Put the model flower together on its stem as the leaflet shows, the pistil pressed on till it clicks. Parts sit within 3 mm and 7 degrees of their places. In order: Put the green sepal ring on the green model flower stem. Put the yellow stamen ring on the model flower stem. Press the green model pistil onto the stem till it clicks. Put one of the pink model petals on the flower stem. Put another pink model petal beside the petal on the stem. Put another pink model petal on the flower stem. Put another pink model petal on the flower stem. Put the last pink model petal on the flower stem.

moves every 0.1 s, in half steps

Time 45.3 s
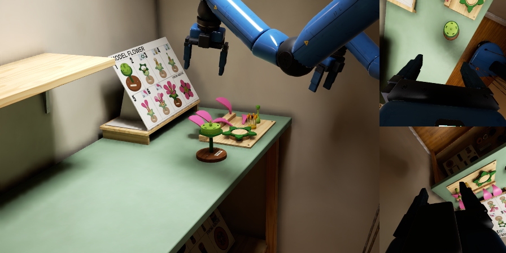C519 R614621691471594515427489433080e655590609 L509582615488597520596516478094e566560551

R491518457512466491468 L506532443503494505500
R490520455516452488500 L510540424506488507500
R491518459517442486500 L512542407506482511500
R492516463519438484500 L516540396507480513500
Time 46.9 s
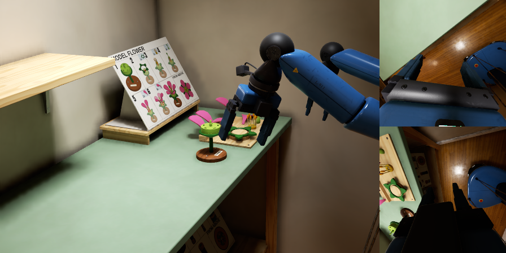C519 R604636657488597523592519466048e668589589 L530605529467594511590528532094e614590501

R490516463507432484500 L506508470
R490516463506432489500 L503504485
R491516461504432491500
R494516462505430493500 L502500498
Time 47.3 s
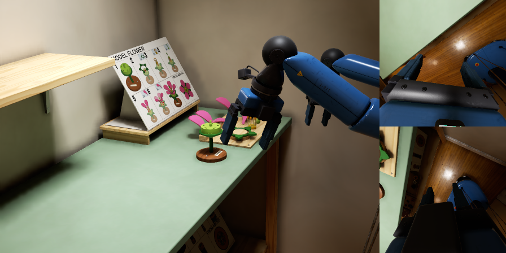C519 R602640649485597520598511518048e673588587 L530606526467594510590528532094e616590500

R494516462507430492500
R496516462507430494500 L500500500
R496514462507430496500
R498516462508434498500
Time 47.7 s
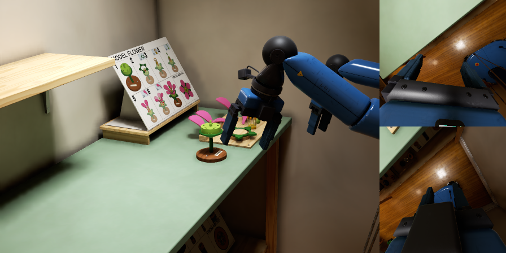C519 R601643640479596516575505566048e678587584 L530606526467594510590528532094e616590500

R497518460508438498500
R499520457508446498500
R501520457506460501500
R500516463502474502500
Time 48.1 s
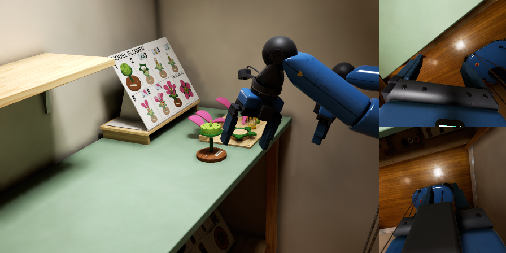C519 R601648631474596513546500589048e684585583 L530606526467594510590528532094e616590500

R500512473500488502500
R499506486500496502500
R499502494
hold
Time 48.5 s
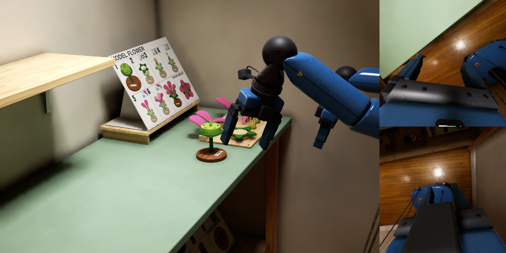C519 R601649628473595512542500591048e687584583 L530606526467594510590528532094e616590500

hold
R502498500 L500498500
R502488500e500488500 L500488500e500488500
R500472500e498472502 L500470500e502470500
R500458500e498460502 L500458500e500460500
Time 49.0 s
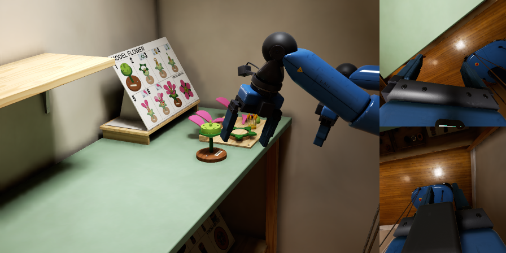C519 R601646628473596512543500590048e687581583 L530603526467594510590528532094e616587500

R500454500e500458500 L502456500e500458500
R500460500e500460500 L502460500e502460500
R500472500e498466500 L500472500e502466500
L500488500
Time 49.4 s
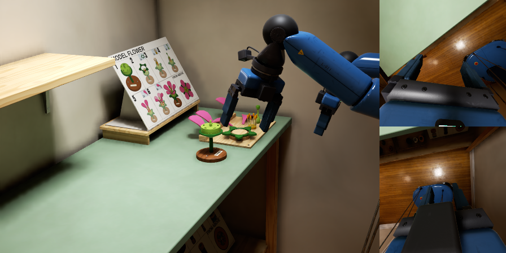C519 R601638628473596512543500590048e687572583 L531595526467594510590528532094e616578500

hold
hold
hold
hold
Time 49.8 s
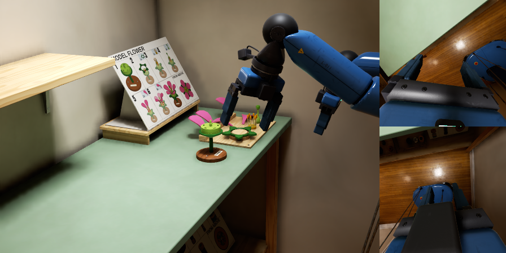C519 R601637628473596512543500590048e687572583 L530594526467594510590528532094e617578500

hold
B504499500
B510497500
R498500502 B516494499
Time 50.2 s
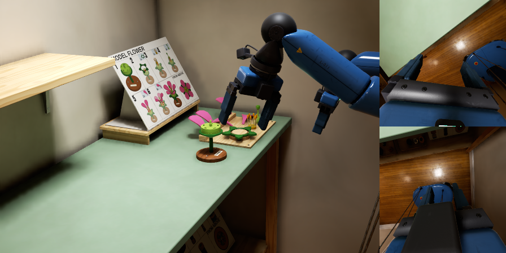C519 R599637630473595513543500590048e685572585 L529594527467594510590528532094e615578501

R497502505500500498500 B521493499
B526491499
B531489498
R498500500 B535488498
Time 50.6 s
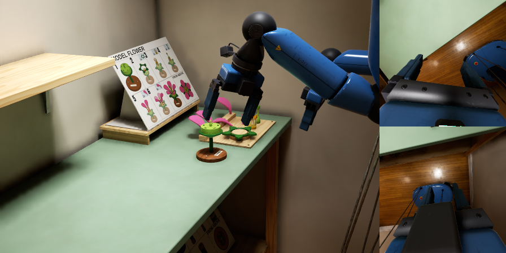C519 R592637638474596513543500590048e677572593 L520594536467594510591528532094e606578510

B537488498
L498500500 B539487498
B540486498
B540486498
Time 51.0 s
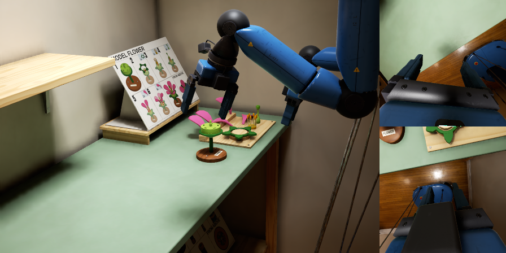C519 R579637651474596513544500590048e664572606 L507594549467594510591528531094e593578523

B539487498
B538488498
B534489499
B530490499
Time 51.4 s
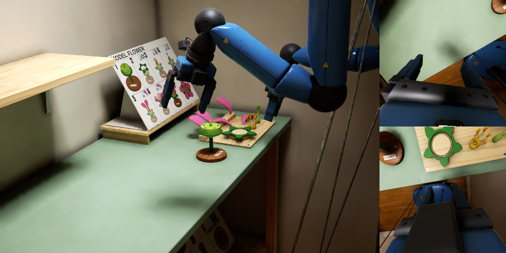C519 R567637664474596513544500590048e652572618 L494594563468594510591528531094e580578535

B526491499
B521493499
B514495499
B508497499
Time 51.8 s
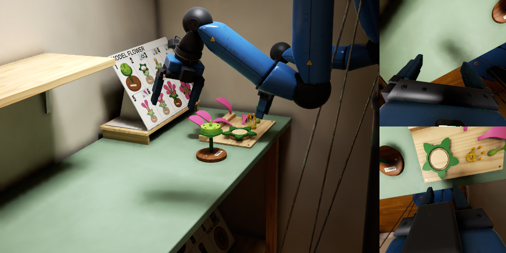C519 R560638671474596513544500590048e645572625 L487594570468594510591528531094e573578542

hold
hold
hold
hold
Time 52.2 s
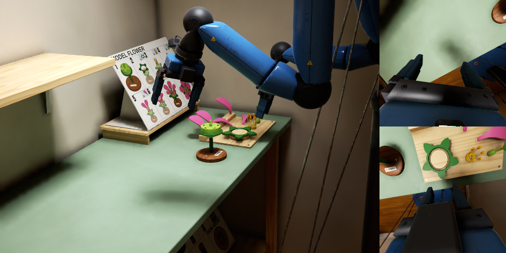C519 R560637671474596513544500590048e644572625 L487594570467594511591528531094e572578543

hold
hold
hold
hold
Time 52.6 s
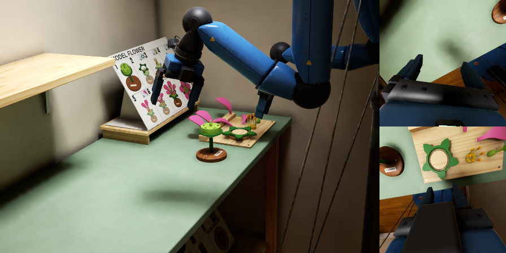C519 R559637672474596513544500590048e644572625 L487594571468594511591528530094e572578543

hold
R498512500
R493528504
R489536505
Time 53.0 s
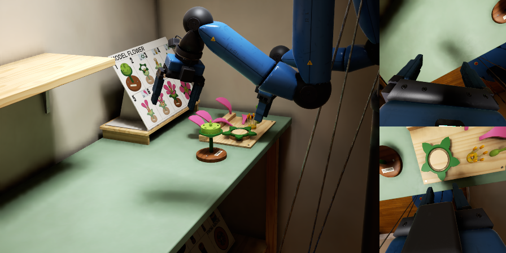C519 R559641672474596513544500590048e643573626 L487594570467594511591528531094e572578543

R489536505
R493528504
R496518501
R498510500
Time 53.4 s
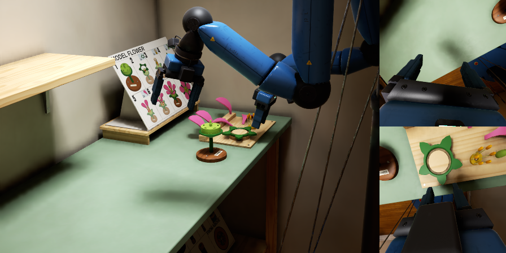C519 R557647673474596513544500590048e641574627 L487594571468594511591528530094e572578543

R500506500
R498502500
R498502500
hold
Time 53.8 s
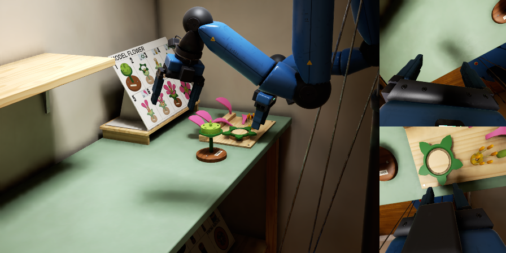C519 R557648673474596513544500590048e640574627 L487594570467594511591528530094e572578543

hold
hold
R498512502
R495524503500498500500
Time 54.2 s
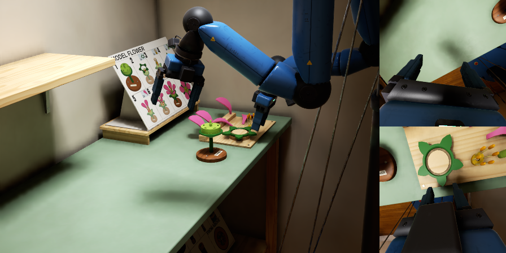C519 R556650673474596513544500590048e640574628 L487594570467594511591528530094e572578543

R491532504
R489536505
R491530504
R495520503
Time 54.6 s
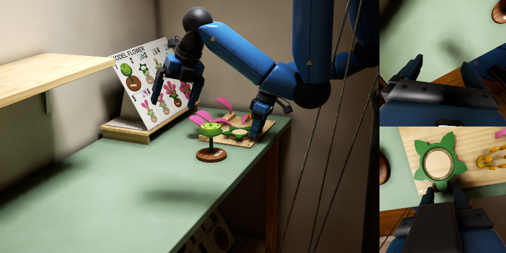C519 R554657674474596513544500590048e637575630 L487594570468594511591528530094e572578543

R497512503
R498508500
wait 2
R500500500500500500460
R502500500500500500460
R502500500500500500460
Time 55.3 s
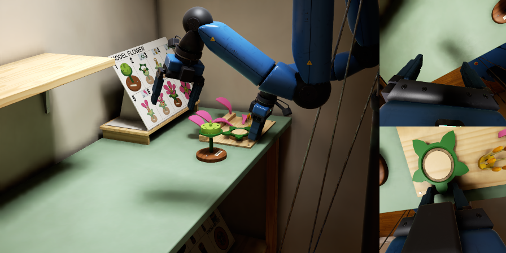C519 R554658674474596513544500590048e635575630 L487594570467594511591528530094e572578543

hold
hold
R500500500500500500461
hold
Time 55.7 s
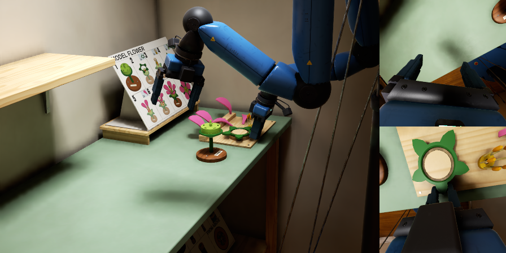C519 R554658674474596513544500590026e636575630 L487594570467594511591528530094e572578543

hold
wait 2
R500484500
R498466498
R492448492
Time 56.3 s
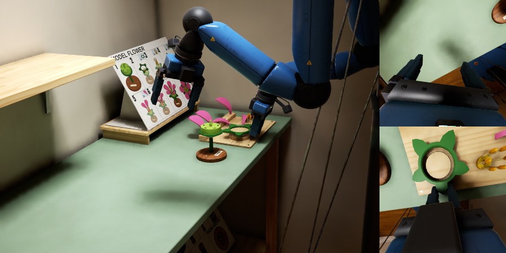C519 R554655674474596513544500590026e636575630 L487594570468594511591528530094e572578543

R485434479
R470426455498500500500
R455424434
R444426422496500501500
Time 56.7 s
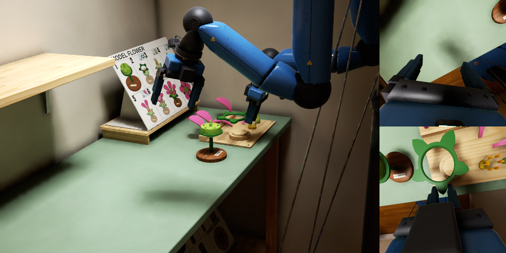C519 R549641667474596513544500590026e639575634 L487594570467594511591528530094e572578543

R438430415
R433440410498498500500
R433456408500498500500
R441486417502500500500
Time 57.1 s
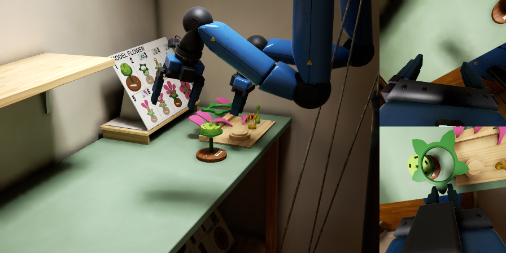C519 R534626645473596512543501590026e629577642 L487594570467594511591528530094e572578543

R452514433
R473530461
R491534486
R497526497
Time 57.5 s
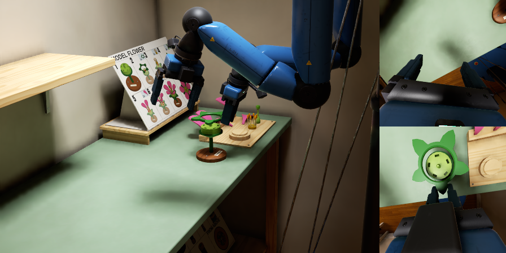C519 R527631636474596513544500590026e621578642 L487594570468594511591528530094e572578543

R500516500
R500510500
R500506500
R500502500
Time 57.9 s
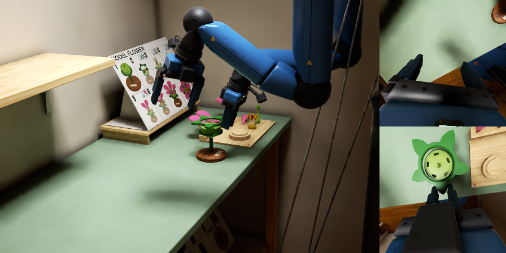C519 R527634636474596512543500590026e621578642 L487594570467594511591528530094e572578543

R500502500
hold
hold
hold
R502502500
